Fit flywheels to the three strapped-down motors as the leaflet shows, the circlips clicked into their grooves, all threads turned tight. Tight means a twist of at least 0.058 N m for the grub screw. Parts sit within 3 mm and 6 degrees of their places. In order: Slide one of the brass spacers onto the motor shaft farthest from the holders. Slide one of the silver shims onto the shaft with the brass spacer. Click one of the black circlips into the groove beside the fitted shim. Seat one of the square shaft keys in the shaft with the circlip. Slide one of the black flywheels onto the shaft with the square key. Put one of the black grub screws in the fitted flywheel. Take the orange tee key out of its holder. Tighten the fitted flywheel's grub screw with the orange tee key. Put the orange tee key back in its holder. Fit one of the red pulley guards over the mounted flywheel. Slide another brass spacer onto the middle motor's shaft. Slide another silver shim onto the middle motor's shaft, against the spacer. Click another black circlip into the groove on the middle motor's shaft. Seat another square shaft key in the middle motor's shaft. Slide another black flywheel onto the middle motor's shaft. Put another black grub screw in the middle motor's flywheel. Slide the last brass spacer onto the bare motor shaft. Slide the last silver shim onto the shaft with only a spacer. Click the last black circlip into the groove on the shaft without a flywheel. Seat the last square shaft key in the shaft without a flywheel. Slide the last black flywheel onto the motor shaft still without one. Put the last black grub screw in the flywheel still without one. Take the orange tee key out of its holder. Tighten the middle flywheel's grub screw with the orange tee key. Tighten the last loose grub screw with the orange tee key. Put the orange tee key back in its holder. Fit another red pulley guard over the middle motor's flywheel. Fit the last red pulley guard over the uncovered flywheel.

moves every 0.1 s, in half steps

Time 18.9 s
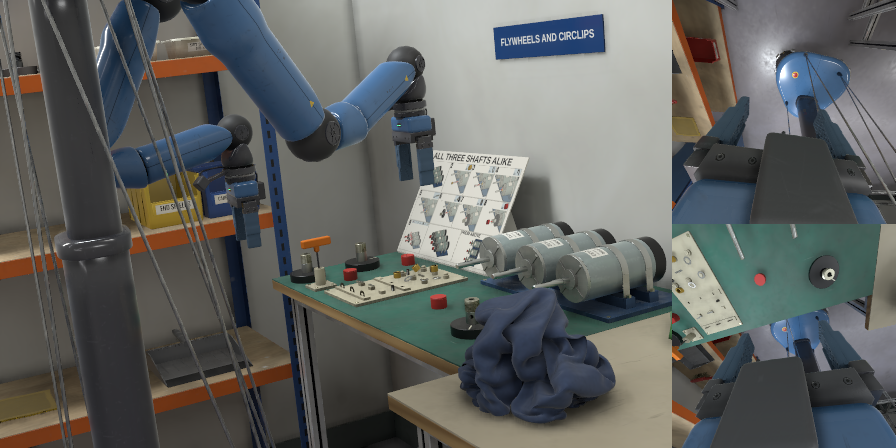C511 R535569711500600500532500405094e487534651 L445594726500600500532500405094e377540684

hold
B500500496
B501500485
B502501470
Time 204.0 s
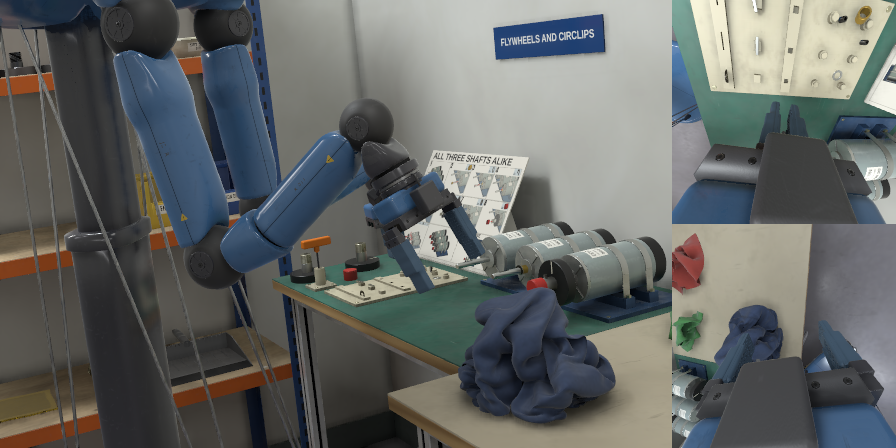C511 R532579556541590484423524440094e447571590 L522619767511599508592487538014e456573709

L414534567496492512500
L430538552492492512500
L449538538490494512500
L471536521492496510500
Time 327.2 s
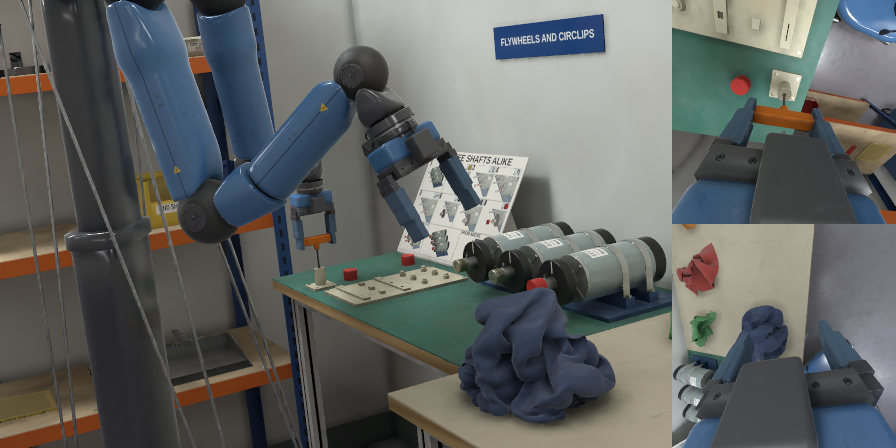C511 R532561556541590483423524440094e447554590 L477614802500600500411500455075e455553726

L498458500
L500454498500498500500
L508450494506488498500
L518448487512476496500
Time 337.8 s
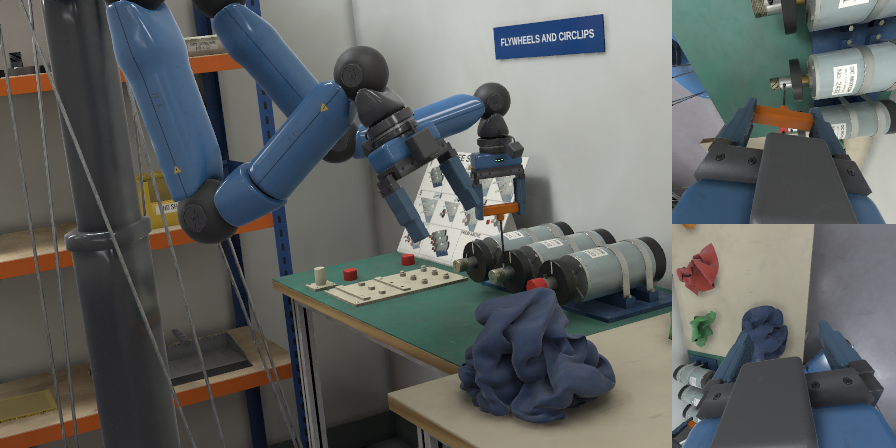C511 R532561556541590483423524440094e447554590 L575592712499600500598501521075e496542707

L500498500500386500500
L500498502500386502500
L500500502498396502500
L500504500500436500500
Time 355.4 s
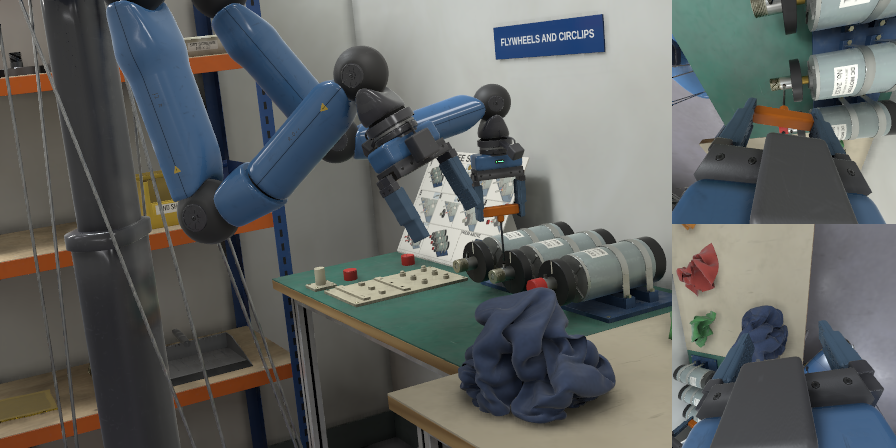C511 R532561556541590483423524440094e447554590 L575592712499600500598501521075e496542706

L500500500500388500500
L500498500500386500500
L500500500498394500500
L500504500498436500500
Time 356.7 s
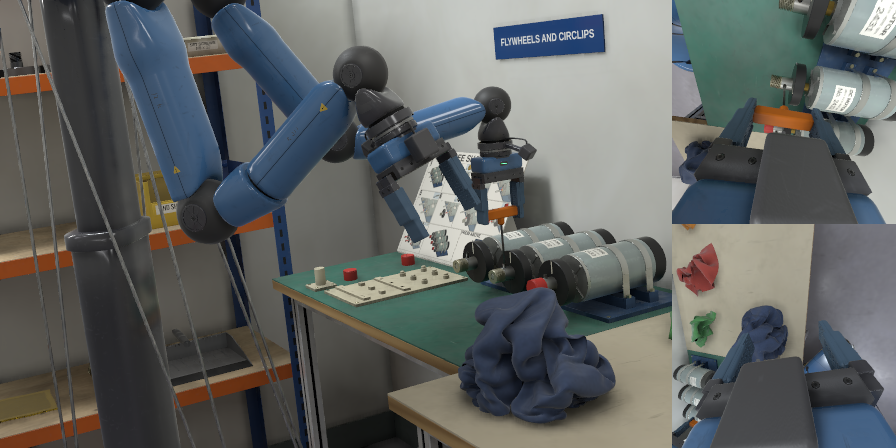C511 R532561556541590483423524440094e447554590 L575594711499600500595501532075e496542706

L498504500500604500500
L498504502500604500500
L498504502500602500500
L498502502502602500500
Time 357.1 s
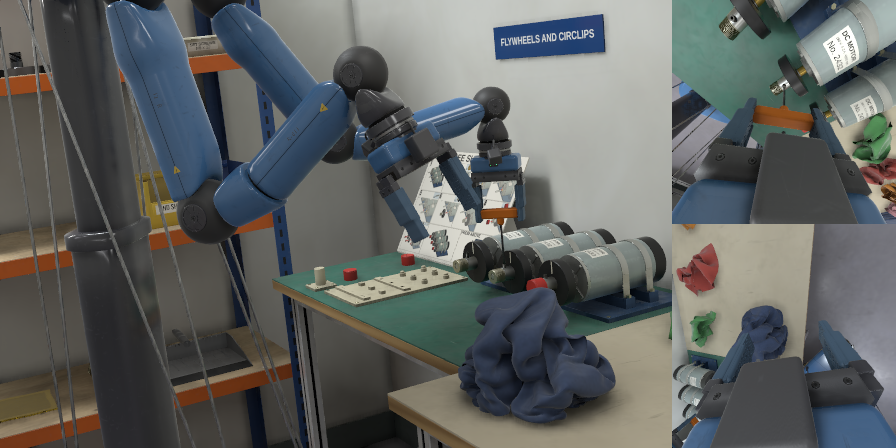C511 R532561556541590484423524440094e447554590 L575594711500600500590500456075e496542706

L498502502502602498500
L500504502502602498500
L500502502502602500500
L500502504502602500500
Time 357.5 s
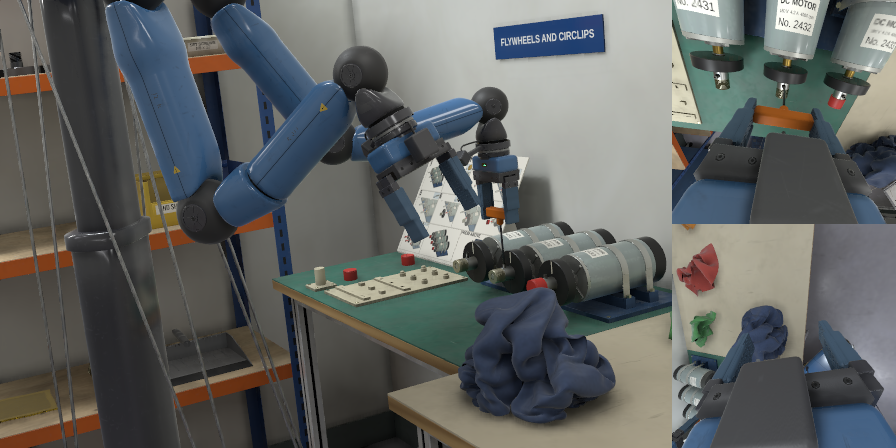C511 R532561556541590484423524440094e447554590 L575594711501600500532500405075e495543706

L500502504502602500500
L502502504502602498500
L502502502502598498500
L502502502502582498500
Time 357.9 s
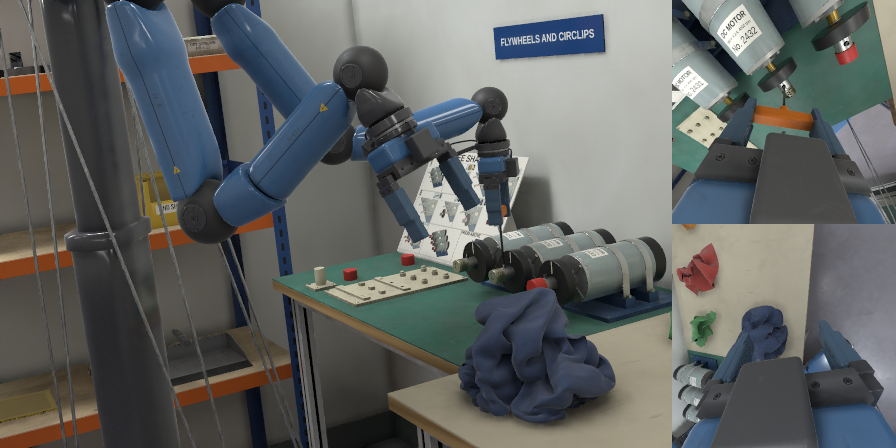C511 R532561556541590484423524440094e447554590 L575594712501600499456500410075e495543707

L502502502502564498500
L502502502500558498500
L502502502500556498500
L504502502502556498500
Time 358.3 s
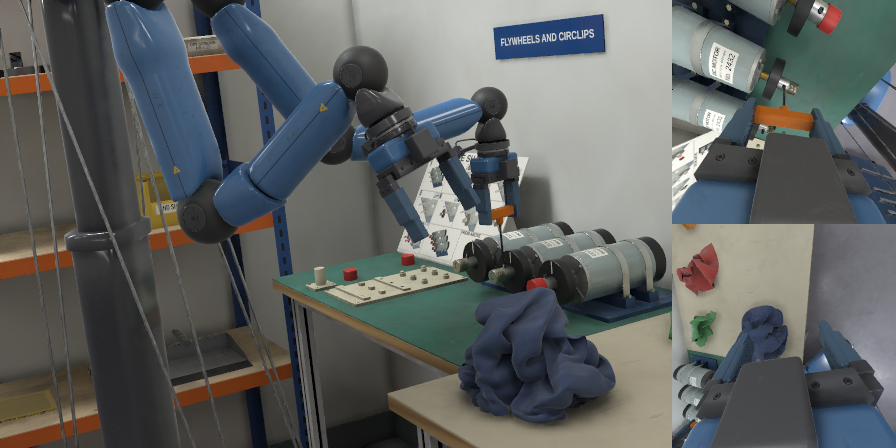C511 R532561556541590484423524440094e447554590 L575594712501600499420500441075e495543707

L504502502502556498500
L504502500500556498500
L502502500500558500500
L500502500500558498500
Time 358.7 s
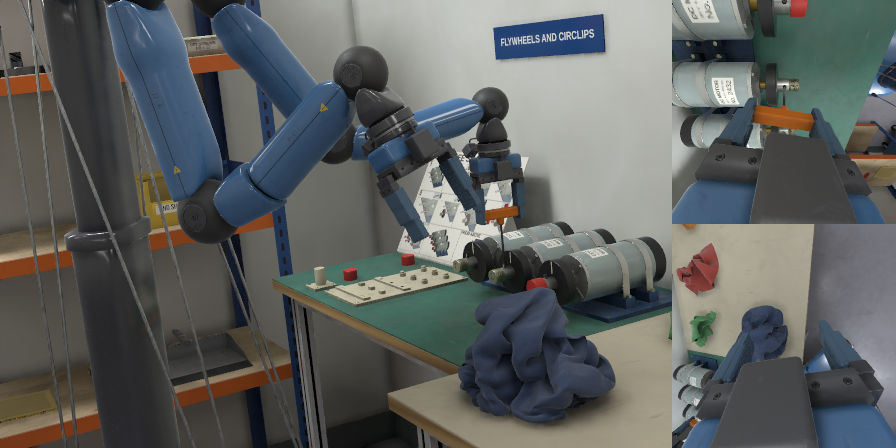C511 R532561556541590483423524440094e447554590 L575594712501600498402500481075e496543707

L500500500500556498500
L502500500502556498500
L502500500502556498500
L502500500500556498500
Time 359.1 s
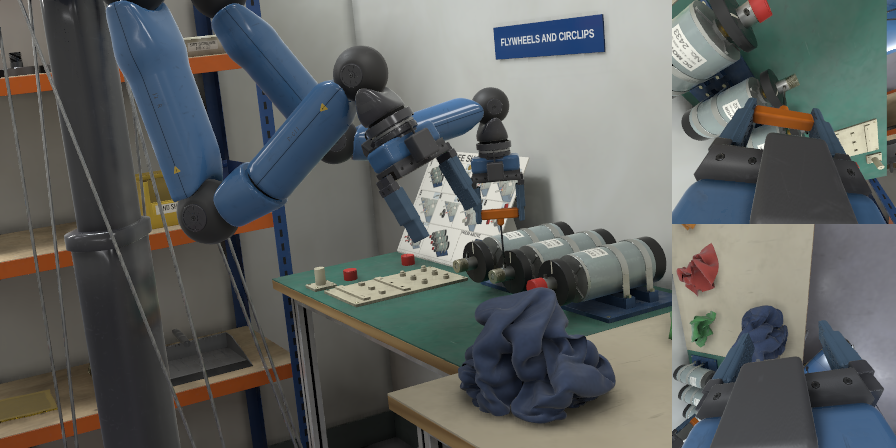C511 R532561556541590483423524440094e447554590 L575594712501600498403501525075e496542707

L502500500500556498500
L502500500500556498500
L502500500500558498500
L502500500500558498500
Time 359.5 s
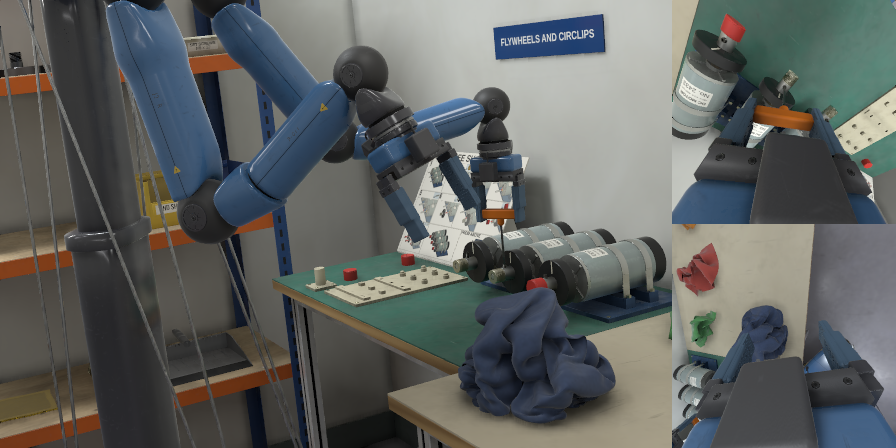C511 R532561556541590483423524440094e447554590 L575594712500600498423501564075e496542707

L502500500500556498500
L502500500500556498500
L502500500500552498500
L502500500500532498500
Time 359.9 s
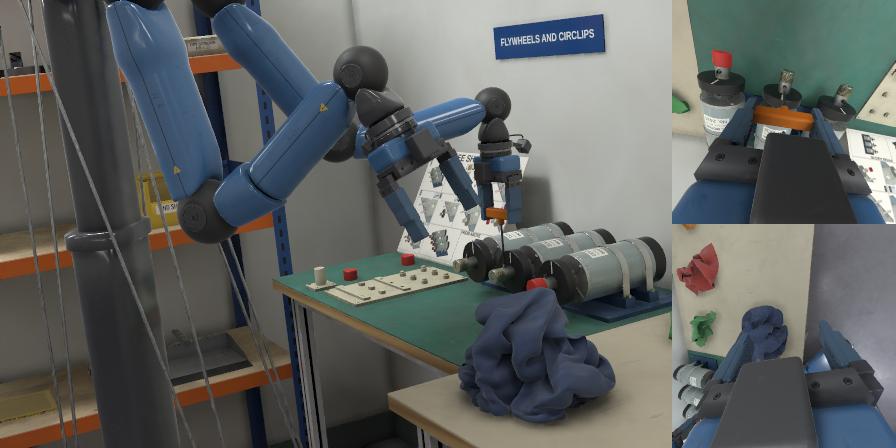C511 R532561556541590483423524440094e447554590 L575594712499600498457501590075e497542707

hold
hold
L500498500500482498500
L500496500500468498500
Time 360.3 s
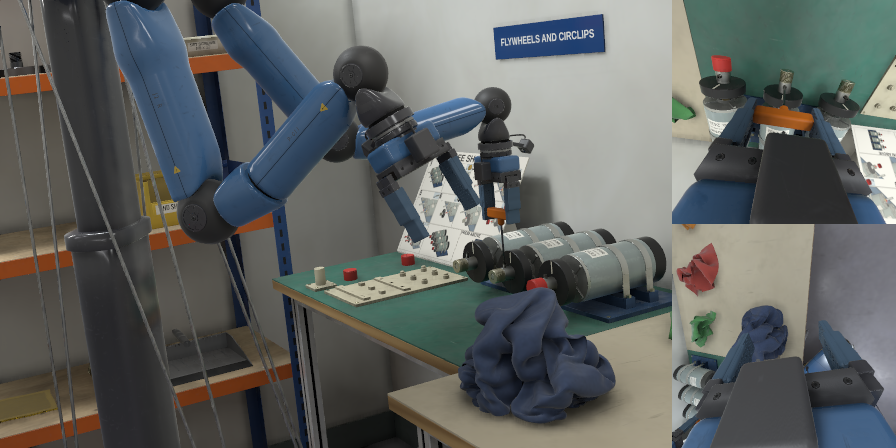C511 R532561556541590483423524440094e447554590 L576594712499600498456502590075e496542707

L500494500500478498500
L500494500500492500500
L498492500
L498492500
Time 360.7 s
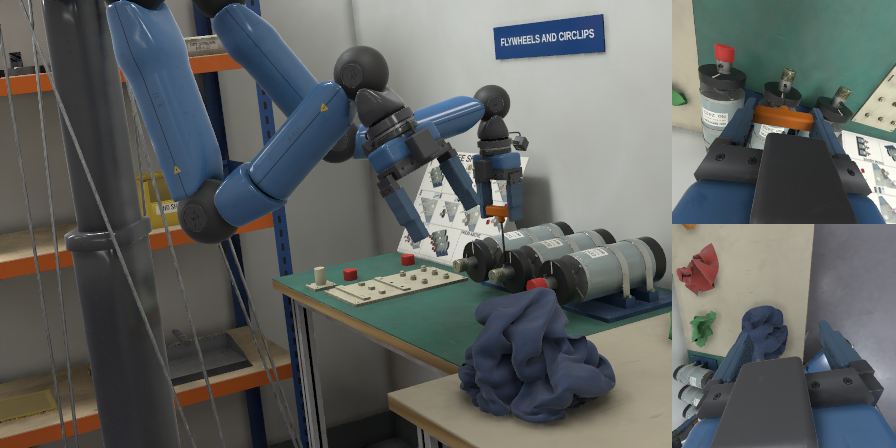C511 R532561556541590483423524440094e447554590 L576593712500600498447502585075e496542707

hold
hold
hold
L500500500500454500500
L500500500500408500500
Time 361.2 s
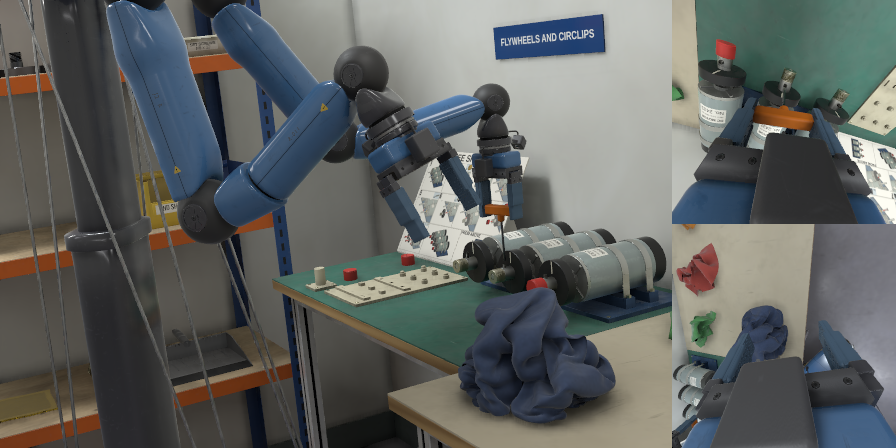C511 R532561556541590483423524440094e447554590 L576592712500600498435502576075e496542707

L498500500500396502500
L498500502500396502500
L498500502500394500500
L498500500498394500500
